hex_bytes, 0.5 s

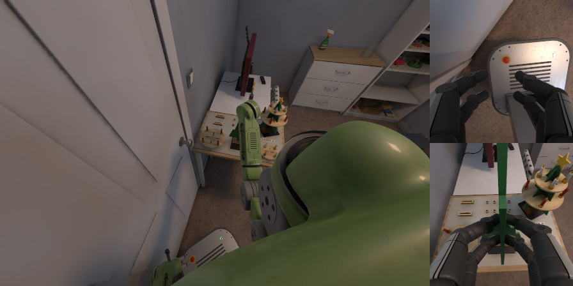R 179 552 613, 20 68 70, 97 -2 -26, 0, tips 18 -6 145, 18 9 146, -18 8 145, -18 -7 146. L -213 1092 -59, 5 100 8, 91 -8 42, 39, tips 18 28 147, 18 -28 147, -18 -28 147, -18 28 147. Base. Head -31 53. Camera 1642, 0 80 60, 100 0 0

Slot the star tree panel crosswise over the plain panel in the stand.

6357FA9A8800800800FFF800800800800800800800800800800800800800800800800800800AF8800800800800800800800800800800800800800800800800800
